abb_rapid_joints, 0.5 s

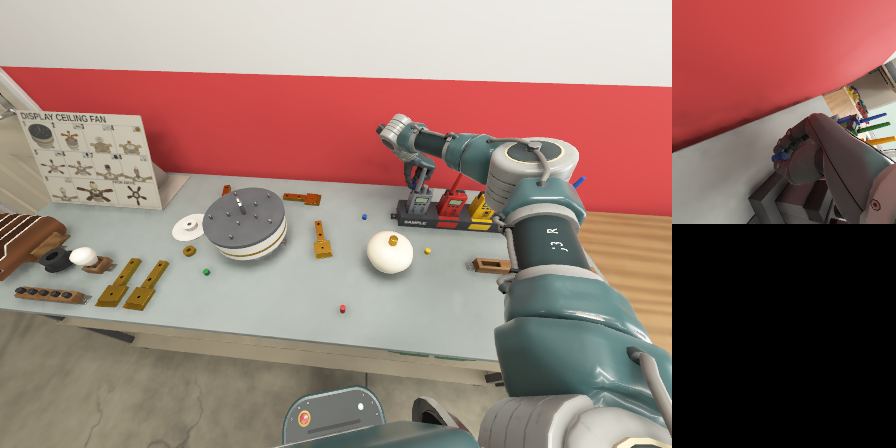R joints 91 35 -109 55 65 -87 98, 670 -366 884, -13 -4 -99, 26 -97 0, 5, tips 14 36 124, 24 55 126, 6 56 125, -10 42 57, -22 42 51. Torso joints 662. Base. Head -9 50. Camera 131 -16 1378, 63 -10 -77, -16 -99 0
MoveAbsJ [90.9,34.6,-109.1,55.5,64.6,-86.7,97.9], vmax, fine, tool0;
g_MoveTo 4.8;
Set_thumb [14.4,36.0,124.2];
Set_index [23.9,55.2,126.4];
Set_middle [5.8,56.3,125.2];
Set_ring [-10.3,41.7,56.5];
Set_little [-22.0,41.8,51.4];
Set_torso [661.6];
Set_base [0.0,0.0,0.0];
Set_head [-9.2,50.1];

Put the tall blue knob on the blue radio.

MoveAbsJ [102.2,35.7,-108.1,57.4,67.4,-96.0,91.6], vmax, fine, tool0;
g_MoveTo 0.0;
Set_thumb [16.4,47.0,121.2];
Set_index [22.1,47.7,123.8];
Set_middle [5.6,51.4,123.1];
Set_ring [-10.6,41.7,56.6];
Set_little [-21.8,41.7,50.6];
Set_torso [659.5];
Set_base [0.0,-0.2,0.0];
